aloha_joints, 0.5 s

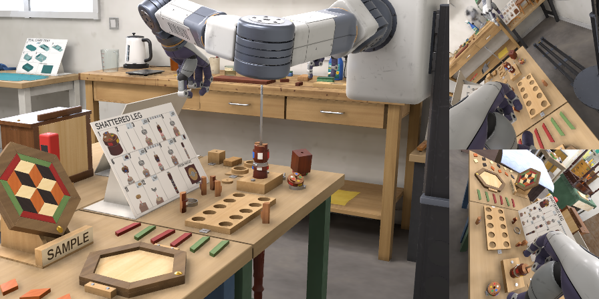R joints 30 119 -40 136 129 -37 -42, 335 -323 369, 0 0 -100, 62 79 0, 43, tips 15 7 124, 15 87 125, 6 43 74, -9 40 66, -21 39 60. L joints 50 81 -42 111 -59 84 117, 400 330 373, 0 0 -100, 3 100 0, 23, tips 16 -21 107, 17 -73 108, 6 -44 74, -10 -40 66, -21 -39 59. Torso joints 818. Base. Camera -315 1531 587, 46 -86 -23, -88 -47 0
[0.877, 1.420, -0.727, 1.938, -1.027, 1.462, 2.035, 0.24, 0.016, -0.021, 0.107, 0.017, -0.073, 0.108, 0.006, -0.044, 0.074, -0.010, -0.040, 0.066, -0.021, -0.039, 0.059, 0.527, 2.074, -0.705, 2.373, 2.244, -0.641, -0.725, 0.45, 0.015, 0.007, 0.124, 0.015, 0.087, 0.125, 0.006, 0.043, 0.074, -0.009, 0.040, 0.066, -0.021, 0.039, 0.060, 0.818, 0.000, 0.000, 0.000]

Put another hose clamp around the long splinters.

[0.871, 1.424, -0.729, 1.940, -1.027, 1.452, 2.030, 0.23, 0.017, -0.020, 0.106, 0.017, -0.073, 0.108, 0.007, -0.044, 0.074, -0.010, -0.040, 0.066, -0.021, -0.039, 0.059, 0.178, 1.959, -0.295, 2.345, 2.045, -0.620, -0.422, 0.45, 0.015, 0.006, 0.125, 0.015, 0.087, 0.125, 0.006, 0.043, 0.074, -0.010, 0.040, 0.065, -0.021, 0.039, 0.060, 0.817, 0.000, 0.000, 0.000]
